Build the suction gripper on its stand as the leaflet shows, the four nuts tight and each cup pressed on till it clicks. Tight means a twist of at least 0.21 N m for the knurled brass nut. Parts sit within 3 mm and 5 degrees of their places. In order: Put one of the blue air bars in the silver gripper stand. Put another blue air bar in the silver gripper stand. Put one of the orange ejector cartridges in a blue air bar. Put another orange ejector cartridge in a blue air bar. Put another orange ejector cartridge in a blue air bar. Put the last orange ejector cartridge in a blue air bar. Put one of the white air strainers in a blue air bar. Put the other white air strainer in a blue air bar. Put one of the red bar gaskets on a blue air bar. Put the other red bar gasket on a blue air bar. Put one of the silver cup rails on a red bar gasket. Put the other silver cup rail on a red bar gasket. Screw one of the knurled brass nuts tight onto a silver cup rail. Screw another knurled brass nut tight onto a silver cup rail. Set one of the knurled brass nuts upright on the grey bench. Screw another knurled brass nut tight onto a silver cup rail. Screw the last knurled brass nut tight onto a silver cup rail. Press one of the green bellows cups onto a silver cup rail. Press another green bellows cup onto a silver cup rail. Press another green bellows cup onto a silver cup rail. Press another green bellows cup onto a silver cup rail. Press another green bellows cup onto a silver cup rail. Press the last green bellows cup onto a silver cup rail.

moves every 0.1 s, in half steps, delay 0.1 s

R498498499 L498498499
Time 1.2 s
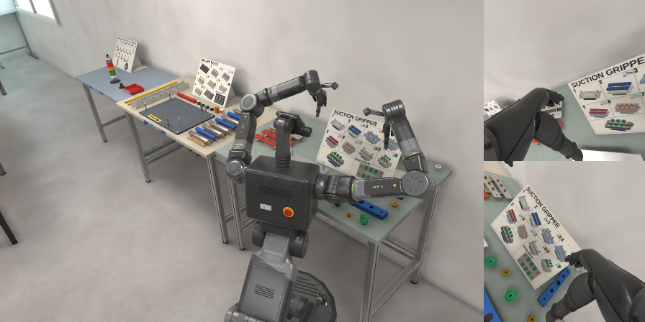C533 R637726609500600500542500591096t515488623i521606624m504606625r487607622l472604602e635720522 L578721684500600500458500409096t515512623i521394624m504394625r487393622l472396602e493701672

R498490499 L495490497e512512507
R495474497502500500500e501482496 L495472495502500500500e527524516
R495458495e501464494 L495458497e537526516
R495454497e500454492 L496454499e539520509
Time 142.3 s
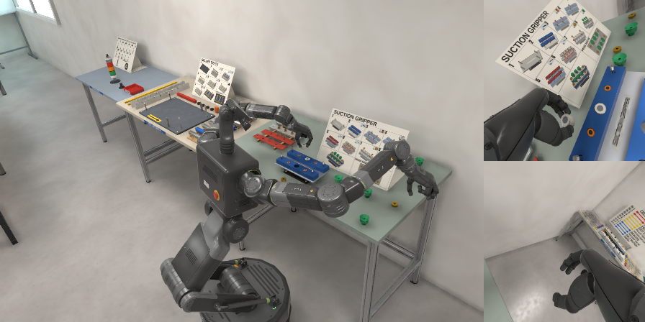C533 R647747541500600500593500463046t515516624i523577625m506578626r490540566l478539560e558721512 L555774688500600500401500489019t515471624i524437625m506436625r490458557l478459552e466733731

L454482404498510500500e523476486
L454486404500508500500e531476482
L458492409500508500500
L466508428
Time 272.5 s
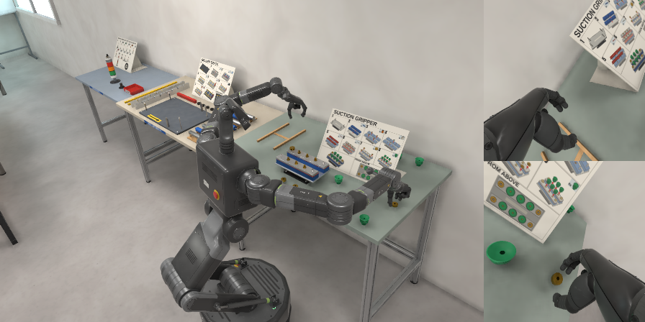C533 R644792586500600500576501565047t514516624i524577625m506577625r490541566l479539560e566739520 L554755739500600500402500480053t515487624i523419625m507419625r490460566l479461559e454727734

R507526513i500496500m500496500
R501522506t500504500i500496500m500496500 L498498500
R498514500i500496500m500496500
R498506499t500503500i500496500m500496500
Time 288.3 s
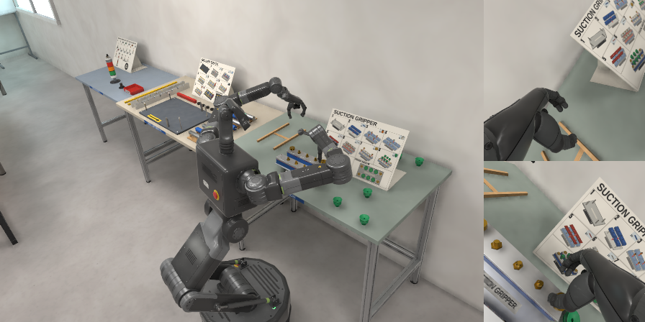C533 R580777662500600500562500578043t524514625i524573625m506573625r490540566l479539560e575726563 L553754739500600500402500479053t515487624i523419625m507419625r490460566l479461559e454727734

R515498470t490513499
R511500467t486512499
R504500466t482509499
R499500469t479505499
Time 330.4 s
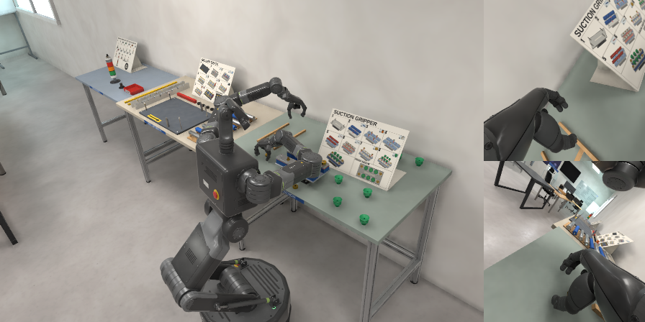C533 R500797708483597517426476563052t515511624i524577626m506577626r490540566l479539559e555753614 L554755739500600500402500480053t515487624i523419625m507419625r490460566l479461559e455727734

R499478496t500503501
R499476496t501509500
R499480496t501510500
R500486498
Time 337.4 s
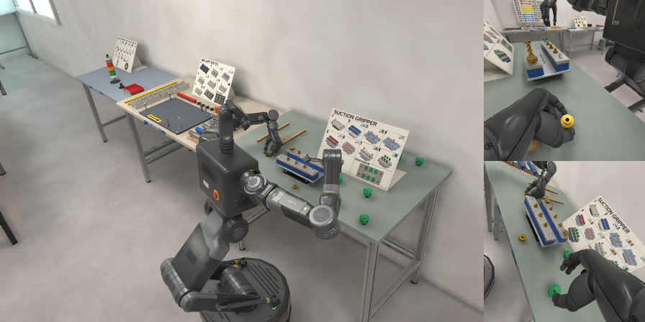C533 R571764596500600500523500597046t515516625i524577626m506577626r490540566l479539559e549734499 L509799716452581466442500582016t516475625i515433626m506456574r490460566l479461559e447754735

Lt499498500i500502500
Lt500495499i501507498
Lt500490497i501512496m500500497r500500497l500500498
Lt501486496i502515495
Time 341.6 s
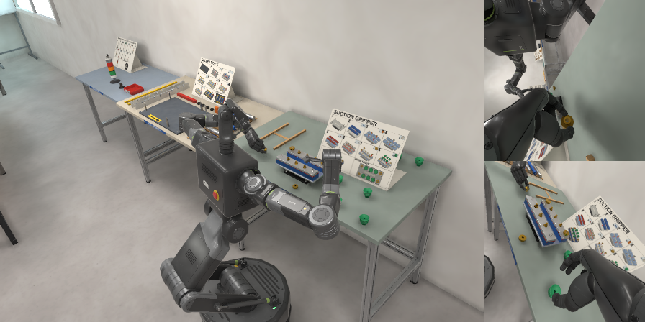C533 R571764596500600500523500597046t515516625i524577626m506577626r490540566l479539559e549734499 L504792715578562488516500599013t516474625i515436626m506456565r490458559l479460553e401744729

L491520498
L498512499
L500506500
hold
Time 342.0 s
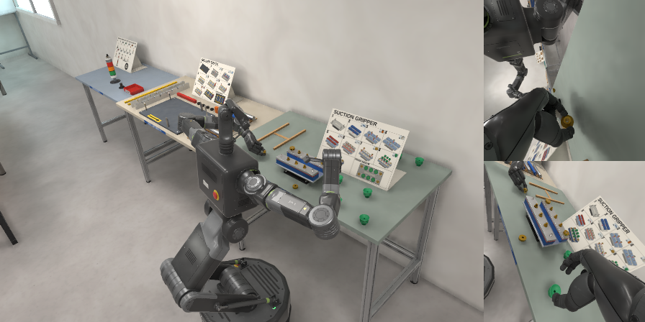C533 R571764596500600500523500597046t515516625i524577626m506577626r490540566l479539559e549734499 L502796715580559486517500599013t516474625i515436626m506456565r490458559l479460553e400743729

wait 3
L502498500
hold
hold
L502498500
hold
hold
L500500500
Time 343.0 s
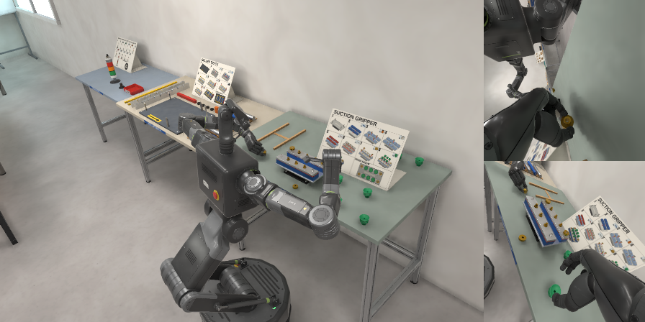C533 R571764596500600500523500597046t515516625i524577626m506577626r490540566l479539559e549734499 L503796715580559486517500599013t516474625i515436626m506456565r490458559l479460553e400744729

L500504500
L500508500
L500510500
L500510500
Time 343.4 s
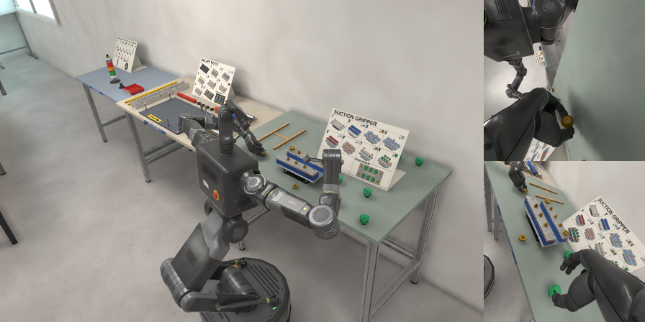C533 R571764596500600500523500597046t515516625i524577626m506577626r490540566l479539559e549734499 L503798715580559486517500599013t516474625i515436626m506456565r490458559l479460553e400744729

hold
hold
hold
Lt500496499i501504499
L500498498t500499500i500500501
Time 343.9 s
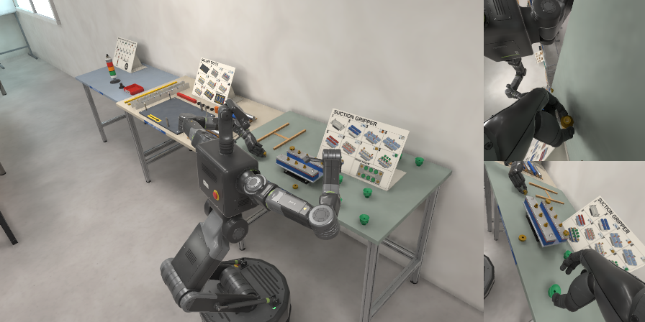C533 R571764596500600500523500597046t515516625i524577626m506577626r490540566l479539559e549734499 L503799715580559486517500599013t515474625i515436626m506456565r490458559l479460553e401744729

Lt500501500i500499500
L500498500t500502500i499499500
Lt501502500i500498499
L498498500t500503500i500497500
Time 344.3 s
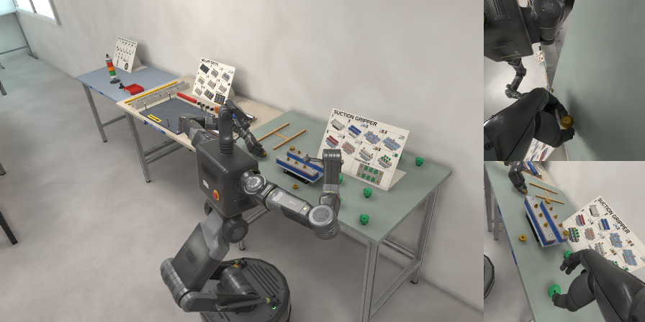C533 R571764596500600500523500597046t515516625i524577626m506577626r490540566l479539559e549734499 L503799715580559486517500599015t515475625i515434626m506456566r490458559l479460553e400744729

L492494500t500507500i500491500m500500502r500500502l500500502
L486488501i500491500m500502504r500502503l500502503
L482482504t500504500m500502504r500503504
L481478505m500500506r500502504l501502503
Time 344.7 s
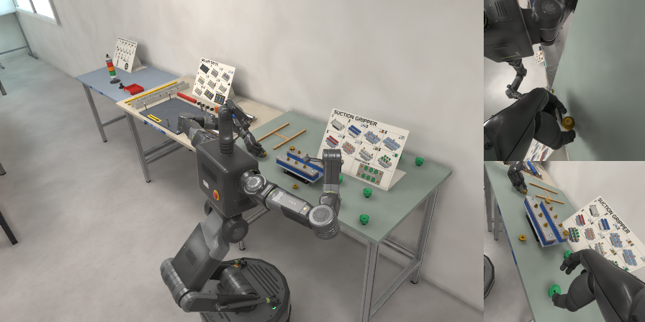C533 R571764596500600500523500597046t515516625i524577626m506577626r490540566l479539559e549734499 L501798715580559486517500599024t515481625i515427626m506457568r490459560l479460555e399743728

L484482502r500500502l500500502
L490488500r500500502l501500502
L496494501m500499502r500500502
Lr500500502l500500501
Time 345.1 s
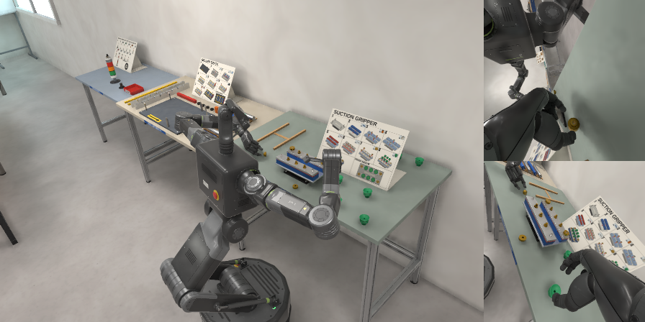C533 R571764596500600500523500597046t515516625i524577626m506577626r490540566l479539559e549734499 L498794716580559486517500599027t515482625i515424626m506457573r490460564l479462558e396740727

L500498500i500501500r500499501
Lr500499501l500499501
L500494498t500498500i500502500
L500474490499500506500
L496452476501500514500t500499500
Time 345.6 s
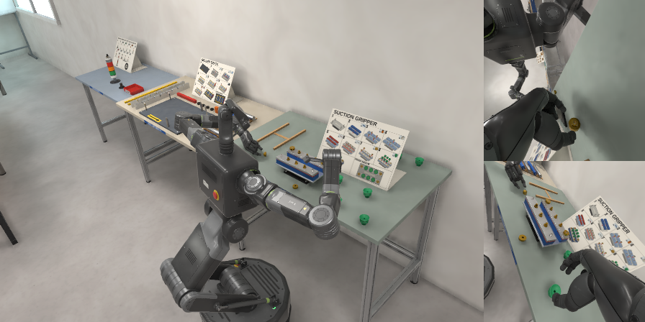C533 R571764596500600500523500597046t515516625i524577626m506577626r490540566l479539559e549734499 L497794716580559486517500599027t515482625i515425626m506456574r490460566l479461559e396740727

L490444443505502532500
L485448411507502548500
L482456391511500561500
L487462392512498569500e581534538
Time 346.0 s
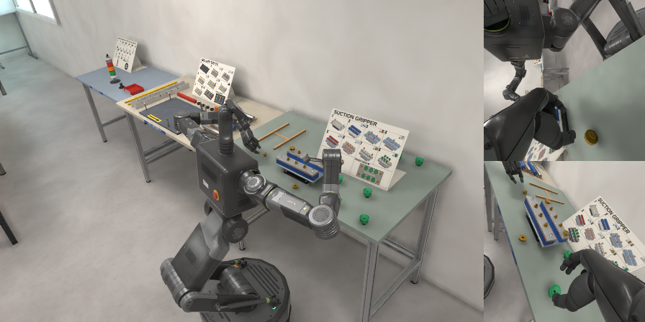C533 R571764596500600500523500597046t515516625i524577626m506577626r490540566l479539559e549734499 L495784705566574488518500598025t515481625i515426626m506456574r490460566l479461559e396739727

L508458430514498575500e638544551
L537452481512498577500e686534548
L560458537513498579500e699518531
L569470574513500579500e687498509
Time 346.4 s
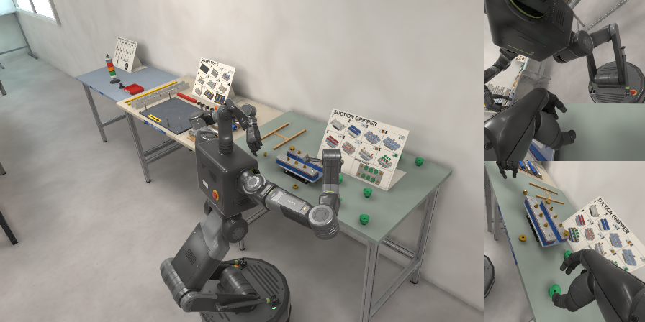C533 R571764596500600500523500597046t515516625i524577626m506577626r490540566l479539559e549733499 L494777691521598497518500598025t515481625i515426626m506456574r490460566l479461559e421746735

L559486576510500566500e643486495
L543500560507500548500e594480488
L530510548507500537500e569464488
L530512546506500534500e564438485
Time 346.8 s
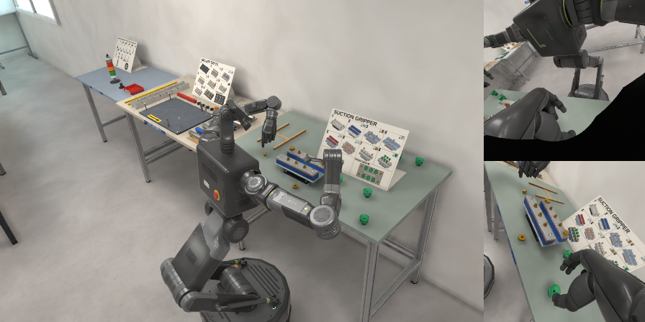C533 R572764596500600500523500597046t515516625i524577626m506577626r490540566l479539559e549734499 L505773705475597504518501598025t515481625i515426626m506456574r490460566l479461559e451745736

L529534543506500535500e569440479
L524560533509498537500e574456472
L513572520507500531500e564490474
L506560509505500521500e545512481
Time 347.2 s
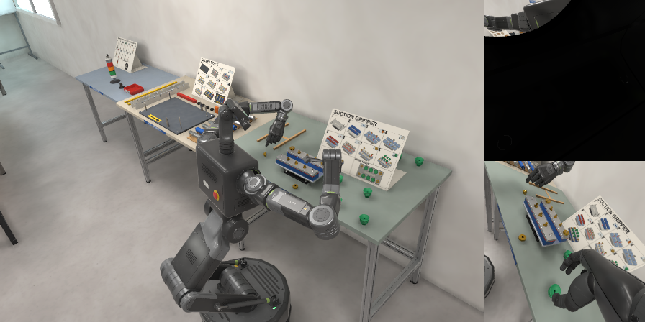C533 R571764596500600500523500597046t515516625i524577626m506577626r490540566l479539559e549734499 L510780713451587508517501598025t515481625i515426626m506456574r490460566l479461559e466734731

L499542502502500510500e520516491
L496524499e508512498
L498512499
L498508500500500500500
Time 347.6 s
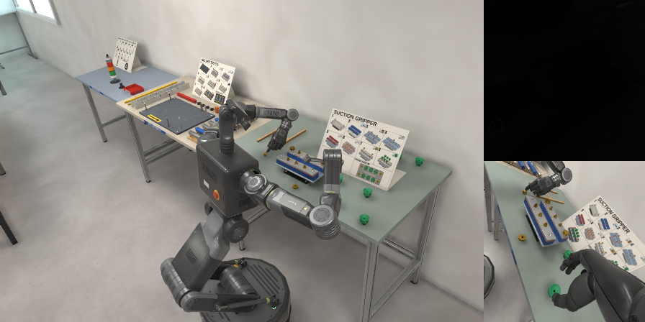C533 R571764596500600500523500597046t515516625i524577626m506577626r490540566l479539559e549734499 L510789715442581510517500598025t515481625i515426626m506456574r490460566l479461559e472736729

L500504500
hold
hold
L496498501
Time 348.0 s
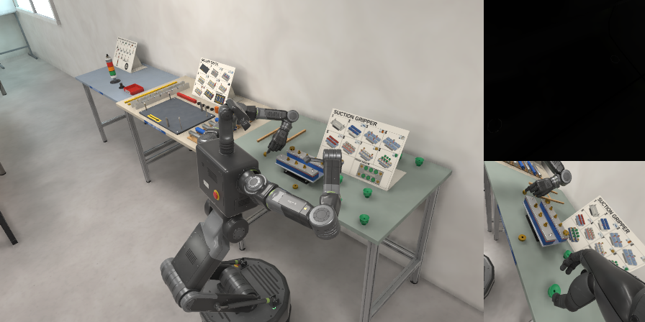C533 R571764596500600500523500597046t515516625i524577626m506577626r490540566l479539559e549734499 L511791715442581510517500598025t515481625i515426626m506456574r490460566l479461559e472737729

hold
hold
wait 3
L496498499
hold
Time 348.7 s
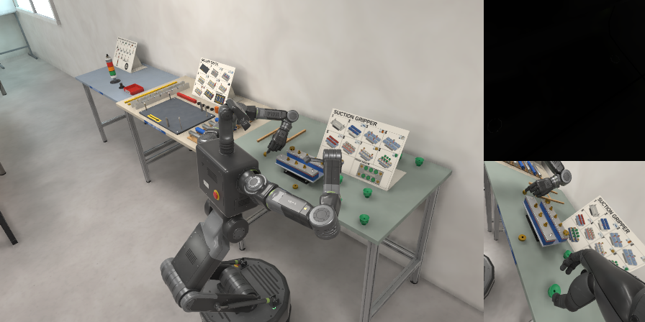C533 R571764596500600500523500597046t515516625i524577626m506577626r490540566l479539559e549734499 L511791715442581510517500598025t515481625i515426626m506456574r490460566l479461559e472737729

hold
hold
L496504501
L494512499
L488518501
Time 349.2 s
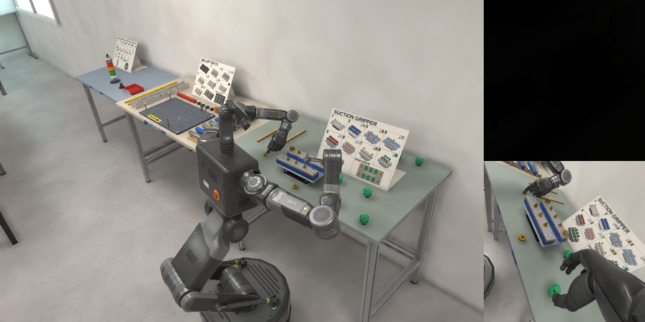C533 R571764596500600500523500597046t515516625i524577626m506577626r490540566l479539559e549734499 L510791715442581510517500598025t515481625i515426626m506456574r490460566l479461559e472737729

L484520502
L482520504
L482520504
L486516503
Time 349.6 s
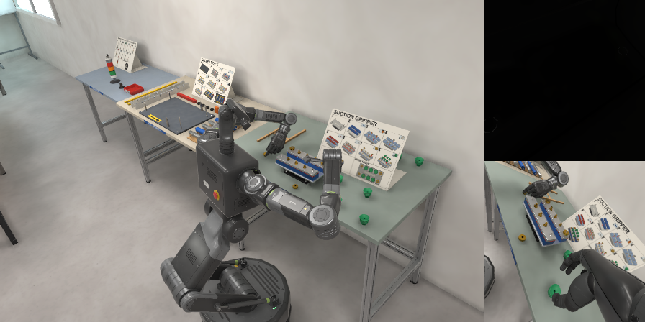C533 R571764596500600500523500597046t515516625i524577626m506577626r490540566l479539559e549734499 L508795715442581510517500598025t515481625i515426626m506456574r490460566l479461559e470739730

L490510500
hold
hold
hold
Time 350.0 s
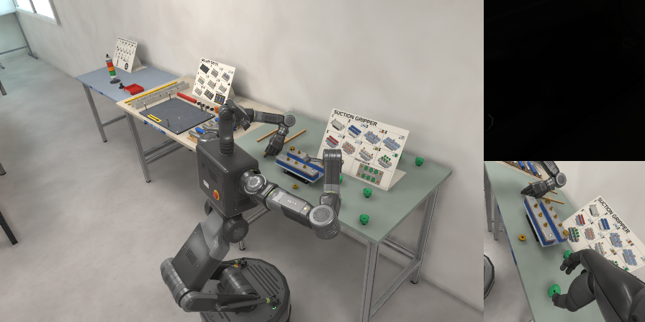C533 R571764596500600500523500597046t515516625i524577626m506577626r490540566l479539559e549734499 L506798715442581510517500598025t515481625i515426626m506456574r490460566l479461559e468741730

Lt500495500i500506500
hold
Lt500495500i500507500
Lt500495500i500507500
Lt499495500i500507500
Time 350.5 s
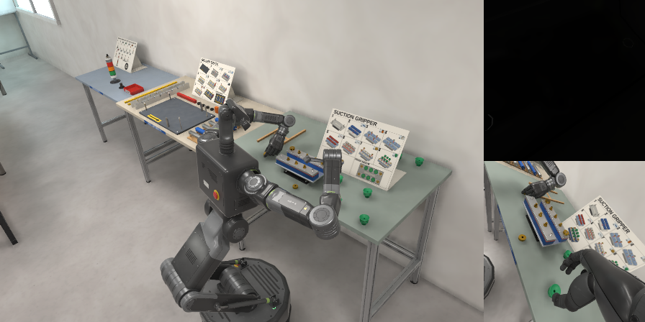C533 R571764596500600500523500597046t515516625i524577626m506577626r490540566l479539559e549734499 L506798715442581510517500598017t516476625i515432626m506456574r490460566l479461559e468741730

Lt499495500i500507500
Lt500498499i500504499
Lt500493498i501509497m500500499r500500499l500500499
L496500501t501488496i502513495m500500497r500500497l500500497
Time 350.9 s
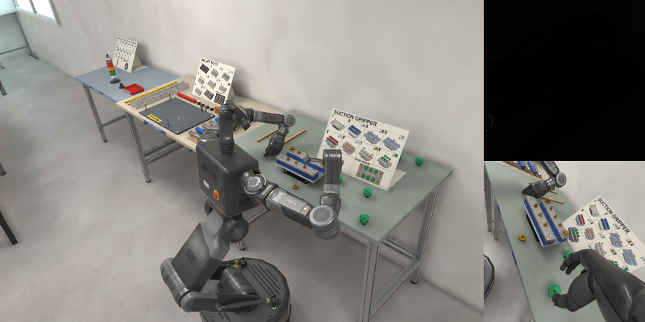C533 R571764596500600500523500597046t515516625i524577626m506577626r490540566l479539559e549734499 L506798715442581510517500598014t515475625i515436626m506456574r490460566l479461559e468740730

Lt501485496i502513496
Lt502485496i502513496m500500497r500500497l501500497
Lm500500497r500500497l501499498
Lm500500497r500500497l501499498
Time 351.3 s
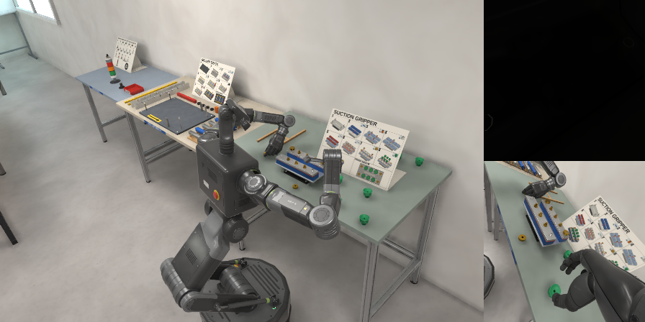C533 R571764596500600500523500597046t515516625i524577626m506577626r490540566l479539559e549734499 L506798715442581510517500598012t515474624i515437625m507456571r490460563l479461556e468741731

Lt501486497m500500497r500500497l500500498
Lm500500497r500500497l500500498
hold
Lm500500497r500499497l500499498
L498496500
L500492498m500500497l500499498
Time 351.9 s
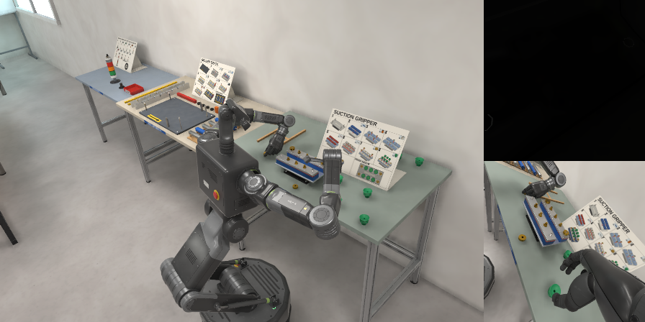C533 R571764596500600500523500597046t515516625i524577626m506577626r490540566l479539559e549734499 L506798715442581510517500598012t515474624i515437625m507456567r490460558l479460553e468741731

L498486499501500494500
L496480499498500484500m500499498r499499499l500499499
L492480502496500474500e459482516
L490486500494500466500e447484519
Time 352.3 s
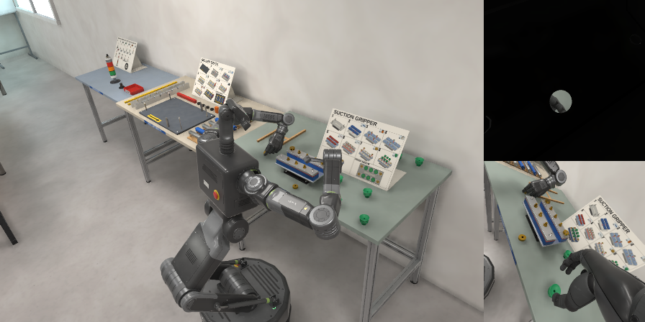C533 R572764596500600500523500597046t515516625i524577626m506577626r490540566l479539559e549734499 L506796715446584510517499598012t515474624i515437625m507456564r490459557l478459551e466739732

L490490500493500463500r500498499e439490519
L492494502493500461500e434496516
L492494502493500461500
L492494500493500461500
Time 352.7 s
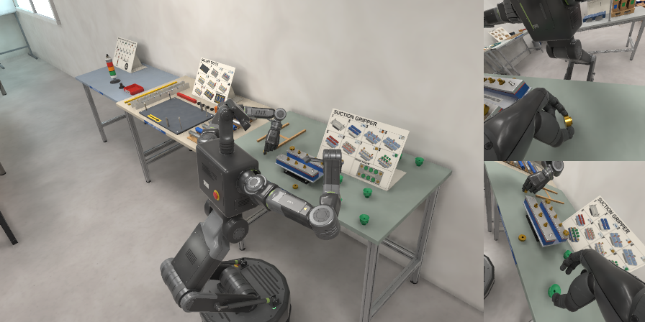C533 R571764596500600500523500597046t515516625i524577626m506577626r490540566l479539559e549734499 L505794715469595506518499598013t515473624i515437625m507455563r490457556l478458551e453737735

L490496500493500461500
L490496500493500461500
L490496500493500463500
L492496500493500463500
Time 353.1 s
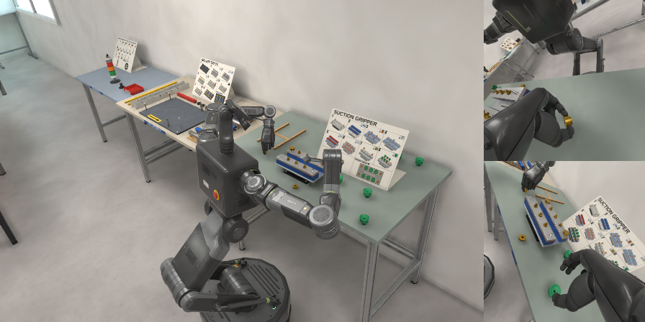C533 R571764596500600500523500597046t515516625i524577626m506577626r490540566l479539559e549734499 L505794715497600501518499598013t515473624i515437625m507455563r490457555l478458551e439738737

L492498502493500461500
L490498502493500461500
L490500500493500463500
L492498500493500463500
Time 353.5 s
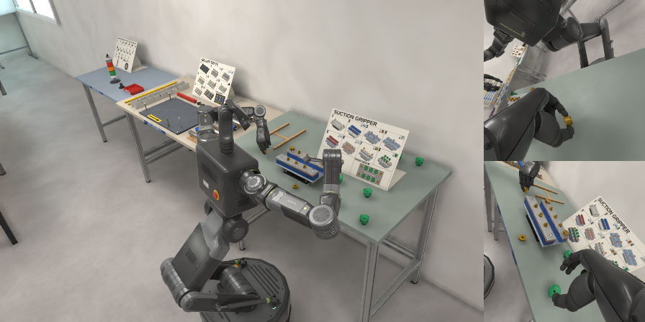C533 R571764596500600500523500597046t515516625i524577626m506577626r490540566l479539559e549734499 L504794715524597496517499598013t515473624i515437625m507455563r490457555l478458551e425740736

L492500500493500461500
L492500500493500461500
L492502500493500463500
L492502500493500461500
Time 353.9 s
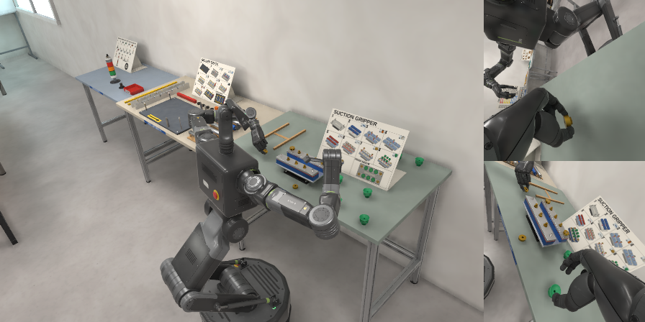C533 R571764596500600500523500597046t515516625i524577626m506577626r490540566l479539559e549734499 L504794715550586492517499599013t515473624i515437625m507455563r490457555l478458551e412742734

L492506500494500465500
L494514501495500472500
L496518501498500482500
L500516500498500490500
